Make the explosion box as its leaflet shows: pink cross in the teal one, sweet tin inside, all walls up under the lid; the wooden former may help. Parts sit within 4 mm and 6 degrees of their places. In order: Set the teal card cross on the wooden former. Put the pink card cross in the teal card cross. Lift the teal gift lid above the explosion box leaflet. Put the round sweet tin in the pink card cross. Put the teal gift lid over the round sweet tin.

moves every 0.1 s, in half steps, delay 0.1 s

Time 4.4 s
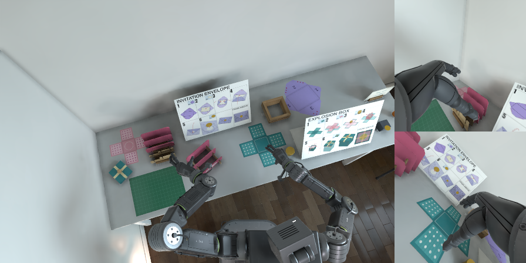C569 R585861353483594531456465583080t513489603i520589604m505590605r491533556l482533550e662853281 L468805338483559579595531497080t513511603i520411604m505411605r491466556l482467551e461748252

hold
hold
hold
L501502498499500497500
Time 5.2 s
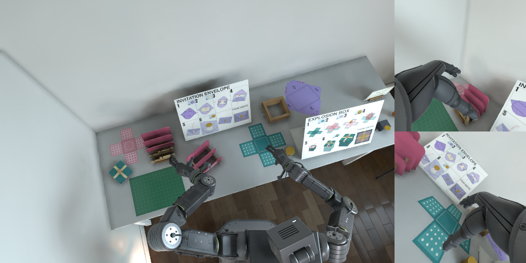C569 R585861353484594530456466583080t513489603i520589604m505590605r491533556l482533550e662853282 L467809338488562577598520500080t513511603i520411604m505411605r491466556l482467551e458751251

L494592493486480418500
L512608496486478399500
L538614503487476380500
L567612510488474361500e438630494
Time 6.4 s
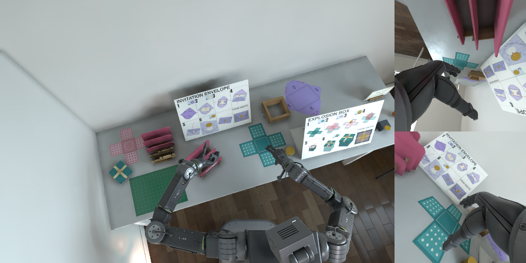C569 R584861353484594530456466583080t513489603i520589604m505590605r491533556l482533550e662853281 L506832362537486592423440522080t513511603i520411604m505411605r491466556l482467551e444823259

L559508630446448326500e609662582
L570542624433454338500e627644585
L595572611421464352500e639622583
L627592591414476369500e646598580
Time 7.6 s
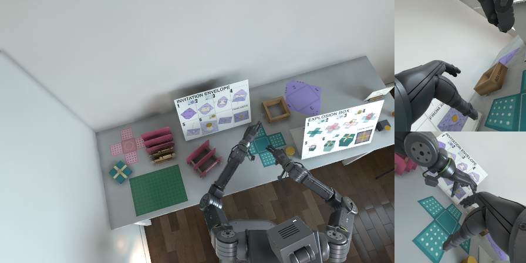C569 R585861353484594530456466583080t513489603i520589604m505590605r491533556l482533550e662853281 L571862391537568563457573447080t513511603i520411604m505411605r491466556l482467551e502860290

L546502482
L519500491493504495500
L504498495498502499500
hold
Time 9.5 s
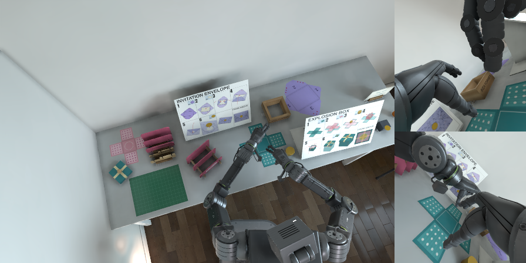C569 R585862353484594530456466583076t513494604i520580607m505585605r491533556l482533550e662853281 L577863388541571557458571443070t513503604i520422606m505419605r491466556l482467551e505860291

R499512497i500503498 L499514497t500488500i500511500m500512500
R499514497i500504498m500497500 L498514499t500488500i500512500m500512500
R499514497i501504498 L498516499t500487500i500512500m500512500
R499516497i501504498 L500514500t500489500i500512500m500512500
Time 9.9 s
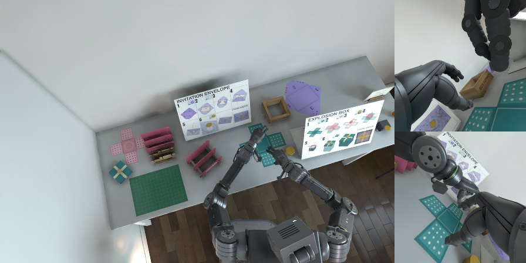C569 R585864353484594530456466583069t513498604i519579607m505581605r491533556l482533550e662854280 L577866389541571557458571443039t513487605i520437605m505435605r491466556l482467551e505861291

R499516497t500503501i501507498m500499500 L501514498t500490500i500512500m500512500
R499516497t500500501i500502498 L501514498t500490500i500505500m500505500
R501514498t500499500i500503498 L499514497t500497500i500504500m500506500
R501512498 L499514497t500496500
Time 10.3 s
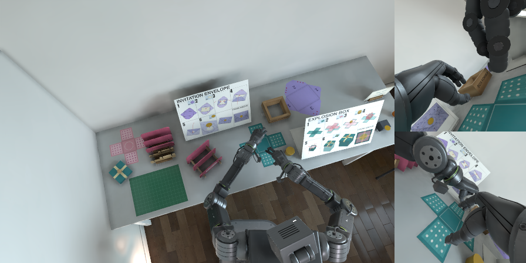C569 R585867353484594530456466583069t513499605i520581606m505580605r491533556l482533550e662855279 L577869389541571557458571443018t513476605i520447605m505445605r491466556l482467551e505861290

R501512498i500499499 L499512497t500499500m500501500
R499510497 L499512497t501487496i499507498m500506497r500500498l500500498
R499510497 L499510497t500497500i500501500m500501500r500500499l501500500
R499510497 L499508497t501491497i499505498m500505498r500500499l501500499
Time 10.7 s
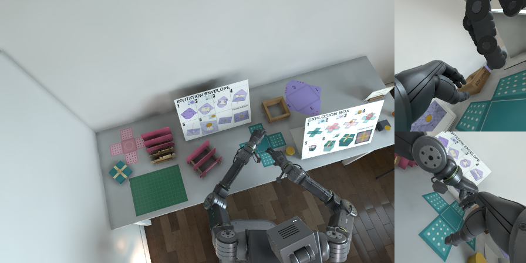C569 R585869353484594530456466583069t513498604i520580605m505580605r491533556l482533550e662855278 L577871389541571557458571443008t513470603i519451605m505449604r491466555l482467550e505861290

R499508497 L499506497t501485494i499507497m499508497r500500498l501500498
R499508497 L501506498t500503501i500497501m500498501r500500501l500500501
Lt499508503m500496502l500500501
L501502498
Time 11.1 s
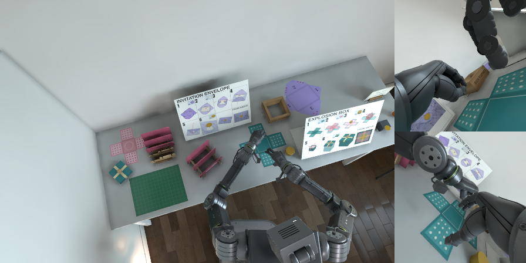C569 R585871353484594530456466583069t513498604i520580605m505580605r491533556l482533550e662856277 L577872388541571557458571443000t513465602i519452604m505452604r492467555l482467549e506861290

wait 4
R499498497
hold
hold
R498506499496500498500 L499514497
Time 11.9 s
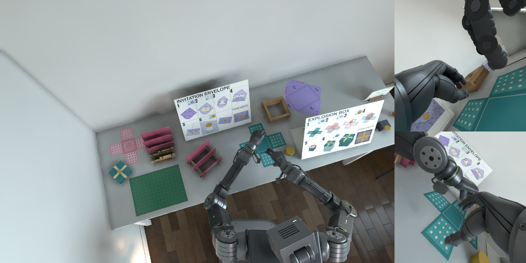C569 R585871353484594530456466583069t513498604i520580605m505580605r491533556l482533550e662856277 L577873388541571557458571443012t513473605i519448606m505449605r492466556l482467550e506861290

R497516501493500497500 L500530496
R497524503492500494500 L500544494
R497528503490500494500 L500546494
R497528503490500494500 L500540494
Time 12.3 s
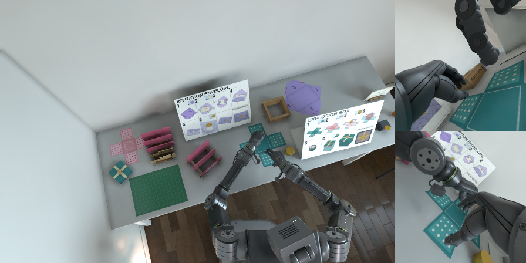C569 R584875353487596525455471585069t513498604i520580605m505580605r491533556l482533550e660856278 L577880388541571557458571443012t513473605i519448606m505449605r492466556l482467550e506862289

R497528503489500495500 L500530496
R497526503491500496500 L500522496
R497526503491500496500 L501518498
R497526503492500494500 L501516498
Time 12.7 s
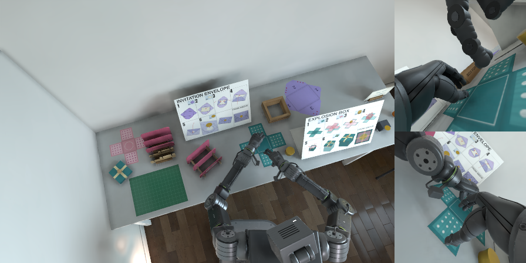C569 R584879354489597520454477586069t513498604i520580605m505580605r491533556l482533550e658856280 L577884388541571557458571443012t513473605i519448606m505449605r492466556l482467550e506862289

R498524504492500494500 L501514498
R499516502 L499510497
hold
R498502499 Lt500504501
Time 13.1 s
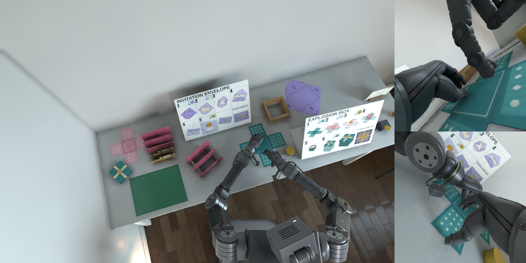C569 R584882354491598517454481587069t513498604i520580605m505580605r491533556l482533550e657856281 L577885388542571557458571443008t513469604i519448606m505449605r492466556l482467550e507862289

hold
Lt500506501
Lt500507501
Lt500508501
L501504498t499508502
L501506498t499509502
Lt499509502
Lt499510503
Lt500512503
L500506500500500500500
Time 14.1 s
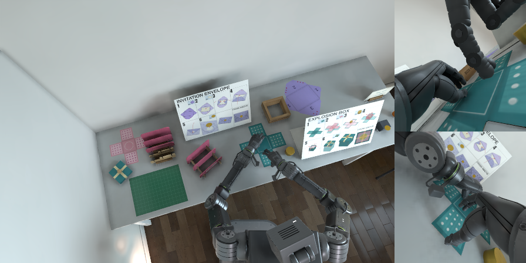C569 R584883354491598517454481587069t513498604i520580605m505580605r491533556l482533550e657857281 L577885388542570557459571443008t513469604i519448606m505449605r492466556l482467550e507862289

R500500500 L500506500t500513503
Lt500514503
R500502500 Lt499515503
R500508500
R499516502 Lt499516502
R500514506 Lt499517502
R498508510
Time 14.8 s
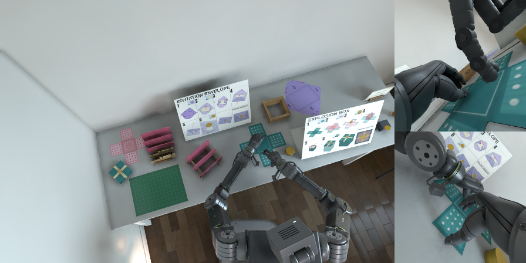C569 R584884354491598517454481587069t513498604i520580605m505580605r491533556l482533550e657857281 L577885388542570558459571443008t513470604i519448606m505449605r492466556l482467550e507862289

R496500514 Lt499518502
R496500514t500501500
R496500514 Lt499518502
R495500513t499502500 Lt499519503
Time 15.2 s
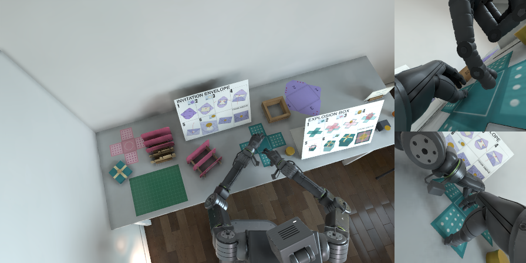C569 R583885357491598517454481587071t513496604i520580605m505580605r491533556l482533550e655857282 L577885388542570558459571443009t513471603i519448606m505449605r492466556l482467550e507862289

R496498509t499503501
R497496507t499505501 Lt499520503
R498492504t499507501
R498488504t499508501
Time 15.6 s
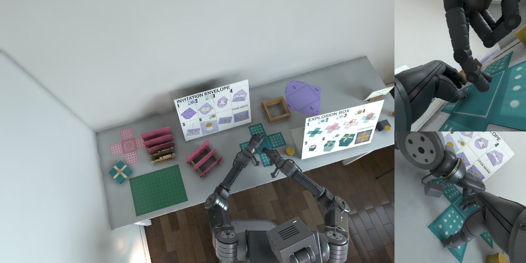C569 R583885358491598516454481587074t513493604i520580605m505580605r491533556l482533550e655857283 L577885388542570558459571443010t512471604i519448606m505449605r492466556l482467550e507862290

R499486502t499510502 Lt500521502
R499484502t498511502
R498480504t498512502 Lt500521502
R498474504t498513502 Lt500522502
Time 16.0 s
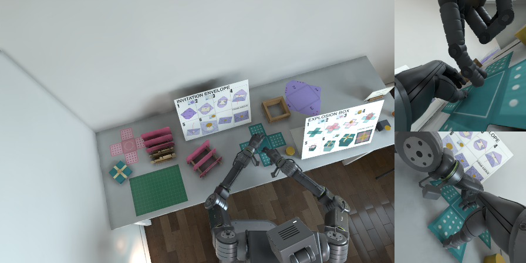C569 R583882358491598517454481587074t513493604i520580605m505580605r491533556l482533550e655856283 L577885388542570558459571443010t512471604i519448606m505449605r492466556l482467550e507862290

R500462506506500502500
R499452508512500507500t498514501
R497446512516500509500t498514501
R497446518518500510500t498515501 Lt500523502
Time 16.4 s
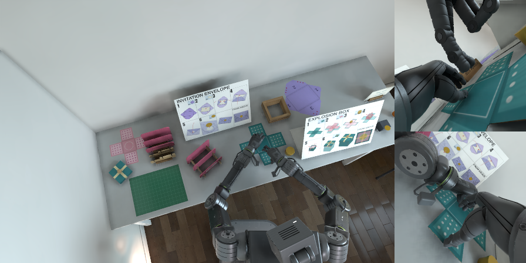C569 R583876359489597520455478586071t513496604i520580605m505580605r491533556l482533550e655855284 L577885388542570558459571443010t512471604i519448606m505449605r492466556l482467550e507862290

R495446522518500508500t500502500
R494450524518500508500t501493500
R493454527518500510500t501491499
R491460533518500510500 Lt500523502
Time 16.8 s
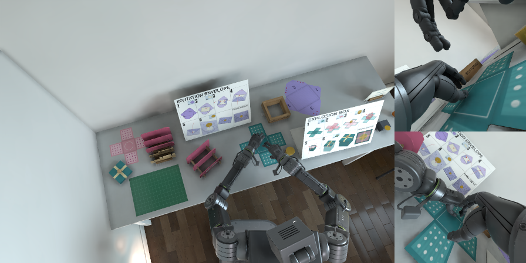C569 R581866363484594531456465583066t512501605i520580605m505580605r491533556l482533550e655854285 L577885388542570558459571443010t513472604i519448606m505449605r492466556l482467550e507862290

R491466537518500510500 Lt500524501
R491470537518500510500
R494474526514500508500
R499476508511500505500
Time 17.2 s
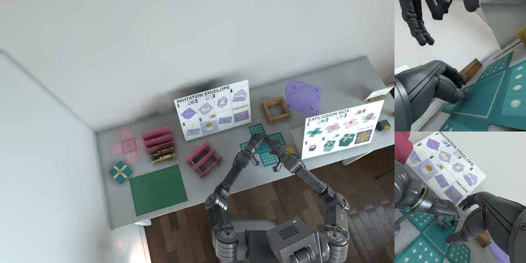C569 R580862369479590538458456580069t512498604i520580605m505580605r491533556l482533550e653854287 L577885388542570558459571443011t513472603i519448606m505449605r492466556l482467550e507862290

R503476488e512494498
R505476476
R505482478
Lt500522503
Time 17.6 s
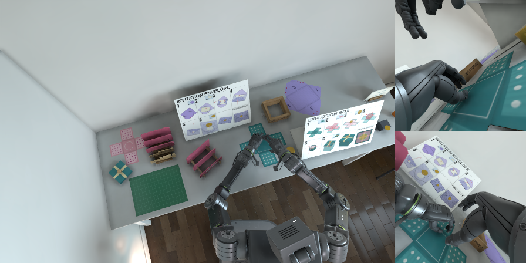C569 R581857367478588542459453578069t512498604i520580605m505580605r491533556l482533550e655853286 L577885388542570558459571443011t513473603i519448606m505449605r492466556l482467550e507862290

hold
hold
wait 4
R499500502
hold
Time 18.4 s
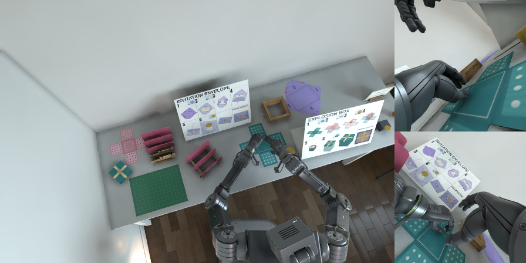C569 R581857367478588542459453578069t512498604i520580605m505580605r491533556l482533550e656853286 L577885388542570558459571443011t513472604i519448606m505449605r492466556l482467550e507862289

hold
hold
R504524480491500496500
R508548460482500490500
R513570443475500487500
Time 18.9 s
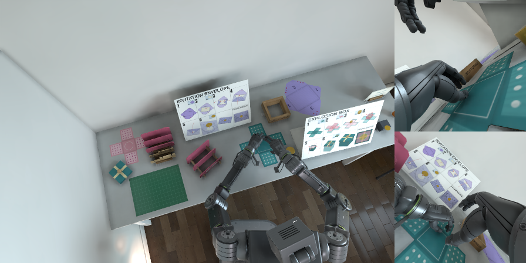C569 R581859366479589539458455579069t512498604i520580605m505580605r491533556l482533550e657854285 L577885388542570558459571443011t513472604i519448606m505449605r492466556l482467550e507862290

R515578439471500486500
R511574448473500487500 Lt499522502
R506566466477500488500
R503558482480500490500
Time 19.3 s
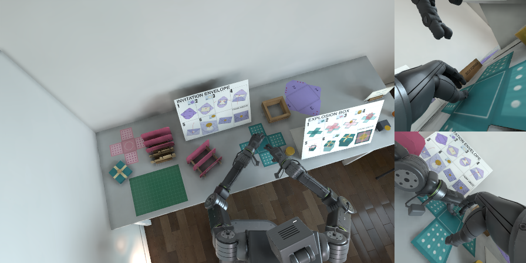C569 R584871356486596526455471585069t512498604i520580605m505580605r491533556l482533550e658855281 L577885388542570558459571443011t513472604i519448606m505449605r492466556l482467550e507862290

R501556492482500490500
R499550497484500491500
R498544499487500495500
R497536501
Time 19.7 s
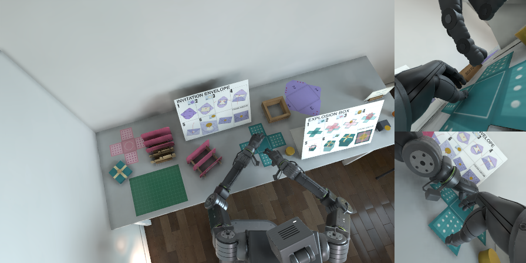C569 R584881354492598516454482587069t512498604i520580605m505580605r491533556l482533550e657856282 L577885388542570558459571443011t513472604i519448606m505449605r492466556l482467550e507862290

R497528501496500498500
hold
hold
R500502500
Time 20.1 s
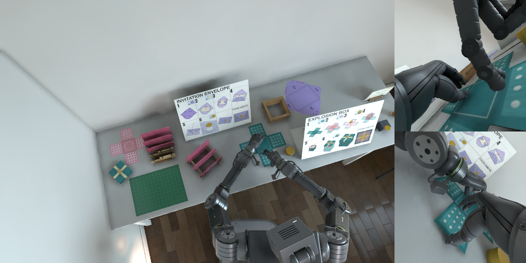C569 R584885354493599513454485587069t512498604i520580605m505580605r491533556l482533550e656857281 L577885388542570558459571443011t513472604i519448606m505449605r492466556l482467550e507862290

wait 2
R498502504t501500501
R497504507
R496504514t501500501
R496504516 Lt500521501
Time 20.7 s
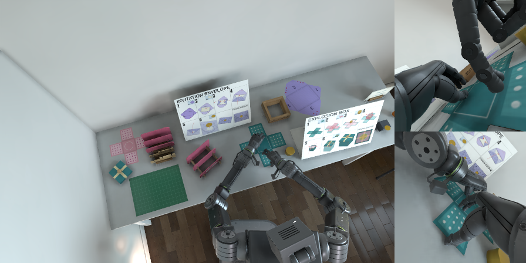C569 R584885355493599513454485588072t513495604i520580605m505580605r491533556l482533550e655857282 L577885388542570558459571443011t513472604i519448606m505449605r492466556l482467550e507862290

R495504517
R495504517t499505501
Rt499507501 Lt500521502
R497502507t498509501
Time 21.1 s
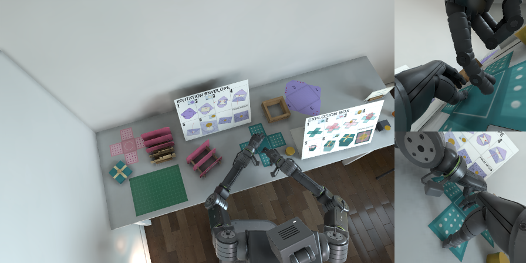C569 R583885358493599513454485588075t514492604i520580605m505580605r491533556l482533550e654856284 L577885388542570558459571443011t513472603i519448606m505449605r492466556l482467550e507862290

Rt499510501 Lt500521503
Rt498511501
Rt498513501
Rt498514501 Lt501520503
Rt498514501
R498498504t498515501
R498496506t498516501
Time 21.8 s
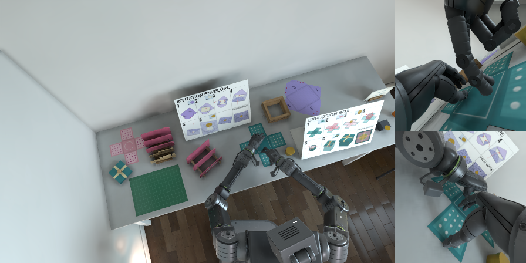C569 R583885358493599513454486588073t514494604i520580605m505580605r491533556l482533550e653856284 L577885388542570558459571443011t512472604i519448606m505449605r492466556l482467550e507862290

R498492506t497516501
R498488506t497516501
R498486499t499500500 Lt502521502
R501480498t501492500
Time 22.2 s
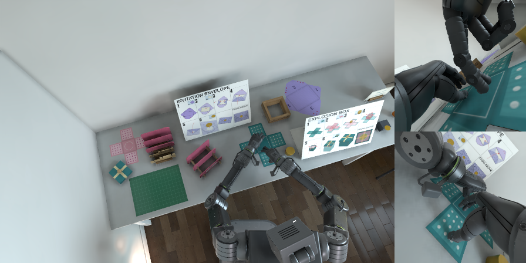C569 R583884359493599513454485587058t511509605i520580605m505580605r491533556l482533550e653856284 L577885388542570558459571443010t513472604i519448606m505449605r492466556l482467550e507862290

R500476500t501490500 Lt502521502
R499466502504500502500t501492500
R498456504509500504500
R498448506515500506500
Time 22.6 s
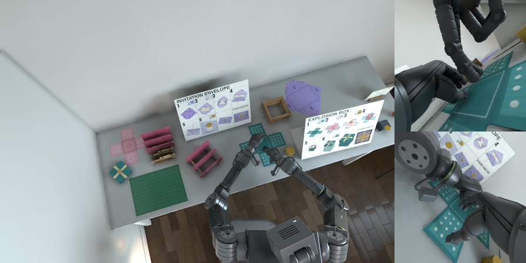C569 R583879359492598515454483587069t512498605i520580605m505580605r491533556l482533550e654855285 L577885388542570558459571443010t513472604i519448606m505449605r492466556l482467550e507862290

R498444510518500510500t501500500 Lt502522502
R496446516520500510500
R496448520520500510500e506490507
R494452526520500510500
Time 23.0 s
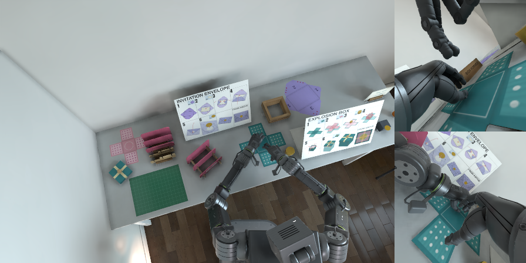C569 R582871361487596524455473585069t513498605i520580605m505580605r491533556l482533550e655854285 L577885388542570558459571443011t513472603i519448606m505449605r492466556l482467550e507862290

R494456530520500510500
R493462534520500510500
R491468537520500510500
R494472530518500508500
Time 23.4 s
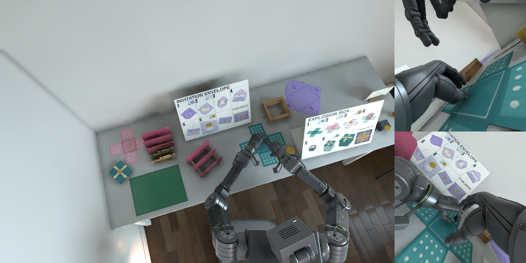C569 R581863368481591536458460581069t513498605i520580605m505580605r491533556l482533550e654853287 L577885388542570558459571443011t513472603i519448606m505449605r492466556l482467550e507862290

R496474516513500505500 Lt503522503
R502476496509500504500
R505476483
R507480477
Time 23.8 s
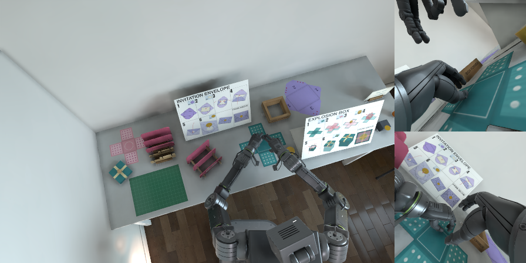C569 R580859369478588541459453578069t513498605i520580605m505580605r491533556l482533550e655853287 L577885388542570558459571443010t513472604i519448606m505449605r492466556l482467550e507862289

hold
R501494492 Lt502522502
hold
hold
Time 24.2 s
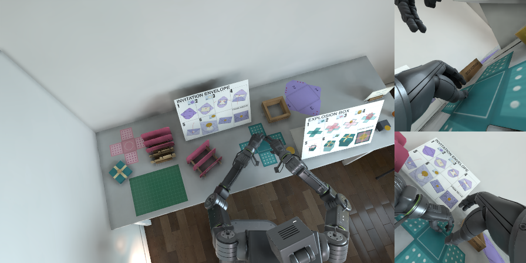C569 R581857367478588542459453578069t513498605i520580605m505580605r491533556l482533550e656853286 L577885388542570558459571443010t513472604i519448606m505449605r492466556l482467550e507862290

R506524481488500502500
R512548462479498504500
R519570445469498507500
R518578440466498508500 Lt501522502
R515574452470498505500
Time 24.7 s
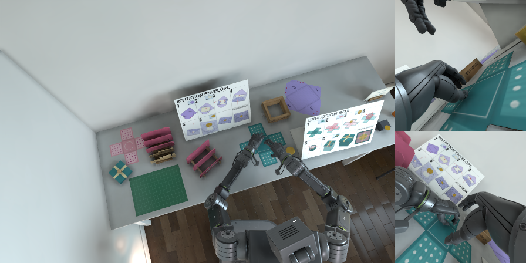C569 R583867359475593529459463584069t513498605i520580605m505580605r491533556l482533550e659855281 L577885388542570558459571443010t513472604i519448606m505449605r492466556l482467550e507862290

R509566469476498501500
R504558484482498497500
R500556494485498494500
R499548497490498494500
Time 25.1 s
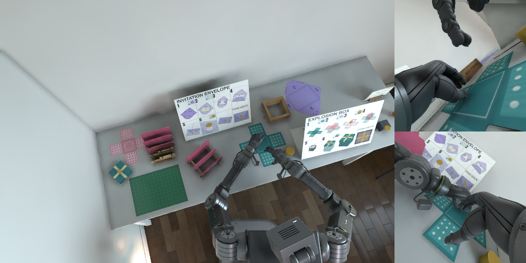C569 R584876355475595518459473587069t513498605i520580605m505580605r491533556l482533550e660856278 L577885388542570558459571443010t512472604i519448606m505449605r492466556l482467550e507862290

R498542499493500495500
R497532501
R499526502498500499500
R499516502
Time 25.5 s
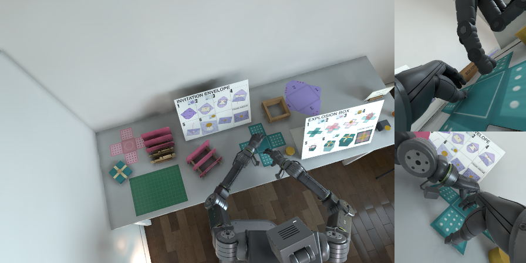C569 R584883355478596514458477588069t513498605i520580605m505580605r491533556l482533550e659857278 L577885388542570558459571443010t512472604i519448606m505449605r492466556l482467550e507862290

R499508502
Lt501523502
hold
Lt501523501
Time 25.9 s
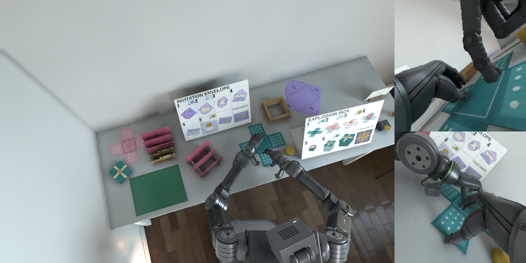C569 R584884355478597513457478588069t513498605i520580605m505580605r491533556l482533550e659857278 L577885388542570558459571443010t512472604i519448606m505449605r492466556l482467550e507862290

hold
R499504502
R498504504t499500499
R497504507
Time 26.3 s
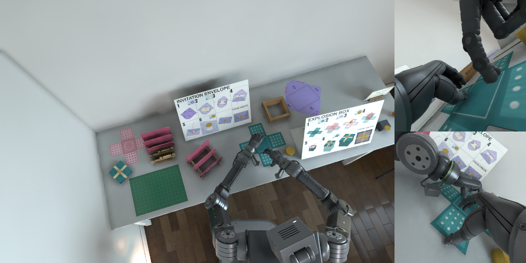C569 R584884356478597513457478588070t513497604i520580605m505580605r491533556l482533550e658857279 L577885388542570558459571443011t512472603i519448606m505449605r492466556l482467550e507862290

R495504511t498502500
R495502513 Lt501521503
R496502514t498504501
R498502510t498505501
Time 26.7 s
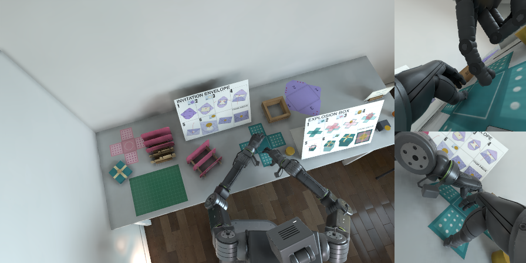C569 R584884357478597513457478588072t513495604i520580605m505580605r491533556l482533550e657857280 L577885388542570558459571443011t512472603i519448606m505449605r492466556l482467550e507862290

R499500508t498506501
R498496504t498508501
R498494504t498509501
R499490502t498510501 Lt501521502
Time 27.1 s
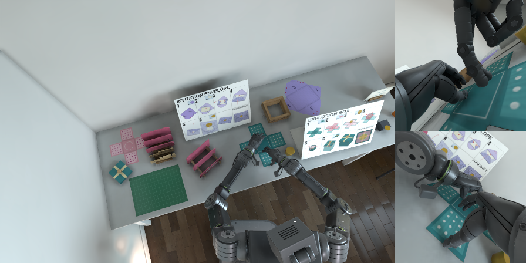C569 R583884358478597513457478588074t513493604i520580605m505580605r491533556l482533550e657857280 L577885388542570558459571443011t512472604i519448606m505449605r492466556l482467550e507862290

R499488502t498511501
R499488502t498512501
hold
Rt497513501
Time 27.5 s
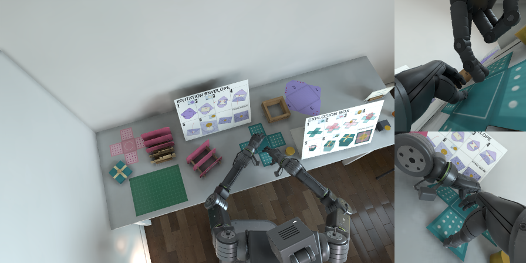C569 R584883358478597513458478588073t513494604i520580605m505580605r491533556l482533550e657857281 L577885388542570558459571443011t512472604i519448606m505449605r492466556l482467550e507862290

hold
Rt497514501 Lt501520503
Lt502520503
R498496504t497515501
R498488506t497516501
R497478507
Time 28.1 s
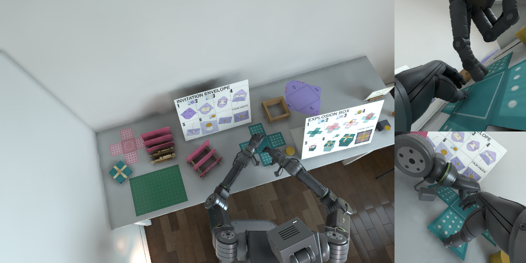C569 R583882358478597513458478588072t513495604i520580605m505580605r491533556l482533550e657856281 L577885388542570558459571443010t512472604i519448606m505449605r492466556l482467550e507862290

R498464510506500502500t497517502
R497452512509500504500
R498446514515502506500t497518502
R497444518516502509500t497518501
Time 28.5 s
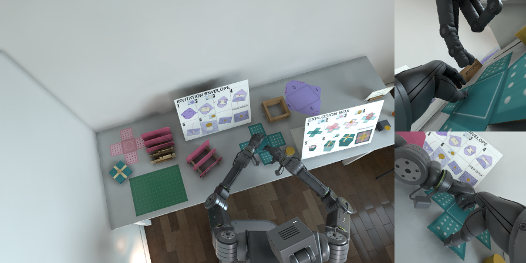C569 R583874359476595517459474587070t512497605i520580605m505580605r491533556l482533550e658855282 L577885388542570558459571443010t512472604i519448606m505449605r492466556l482467550e507862290

R496448524518502510500t498518501
R494450530518502510500
R492456536518502508500
R490462539518502508500e491494516
